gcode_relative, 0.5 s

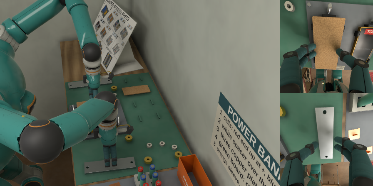R 425 -264 873, 1 0 -100, -5 -100 0, 41, tips 0 -30 145, 12 29 147, -12 29 147. L 417 59 876, -1 0 -100, 1 -100 0, 51, tips 0 34 145, 12 -34 147, -12 -34 147. Base. Camera 331 -1036 1690, 20 79 -58, 97 -24 1

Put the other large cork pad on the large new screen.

T1 G91 G1 X0.0 Y0.0 Z0.0 A0.0 B0.0 C0.0 S41.3
T2 G91 G1 X-0.1 Y1.7 Z-5.8 A-1.4 B0.2 C0.0 S36.4
